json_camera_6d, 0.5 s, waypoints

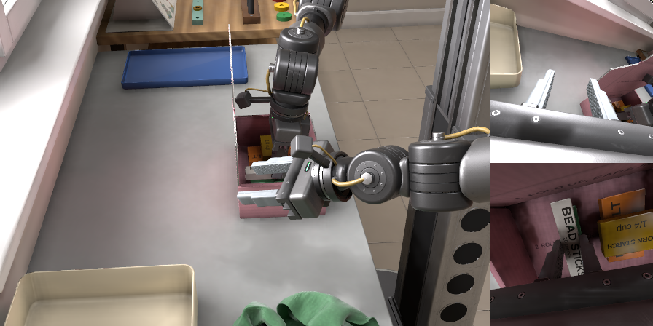R 62 8 1251, -13 81 56, -5 -57 82, 25. L 14 30 967, -80 7 60, 36 -73 58, 50. Base. Camera 775, -3 -82 -58
{"right": {"position": [0.062, 0.008, 1.251], "rotation": [-0.990, -0.082, -0.115, -0.047, -0.574, 0.817], "gripper": 0.025}, "left": {"position": [0.014, 0.030, 0.967], "rotation": [-0.478, -0.678, -0.558, 0.363, -0.732, 0.577], "gripper": 0.050}, "base": [0.000, 0.000, 0.000]}

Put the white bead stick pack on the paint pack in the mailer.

{"right": {"position": [0.062, 0.010, 1.252], "rotation": [-0.990, -0.082, -0.115, -0.047, -0.572, 0.819], "gripper": 0.040}, "left": {"position": [0.014, 0.030, 0.967], "rotation": [-0.478, -0.678, -0.558, 0.363, -0.732, 0.577], "gripper": 0.050}, "base": [0.000, 0.000, 0.000]}
